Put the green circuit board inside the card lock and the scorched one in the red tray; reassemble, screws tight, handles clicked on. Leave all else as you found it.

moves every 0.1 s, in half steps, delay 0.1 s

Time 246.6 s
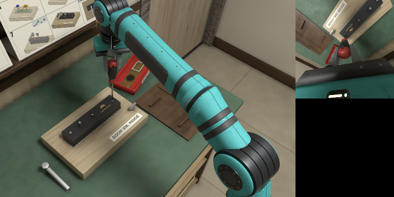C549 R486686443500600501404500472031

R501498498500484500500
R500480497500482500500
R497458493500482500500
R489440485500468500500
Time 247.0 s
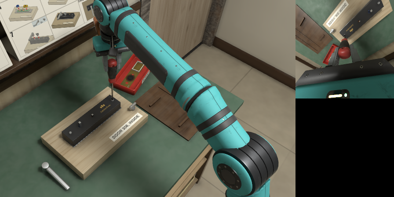C549 R486685443500600500407500464031

R481440472500444500500
R470456459500414500500
R463474449500394500500
R459488444500382500500
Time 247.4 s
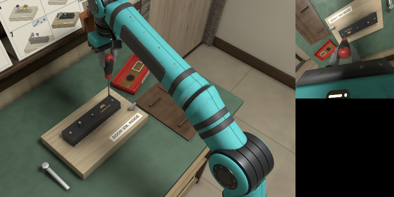C549 R482676438500600500426500433031

R458496443500378500500
R459498444499376502500
R457500447497376500500
R455500443498376499500
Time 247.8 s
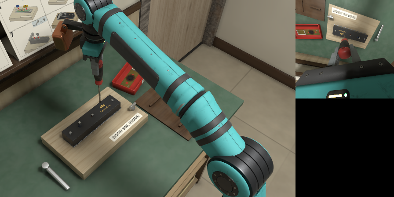C549 R475676429500600501489501401031

R458500443500376500500
R457500440500376500500
R461498445499378502500
R456500444498378499500
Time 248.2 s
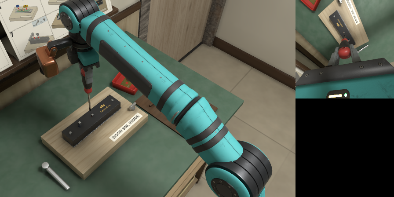C549 R467676419500600501559500420031

R457500447498376499500
R459500444500376500500
R461502445500378500500
R462508446500386500500
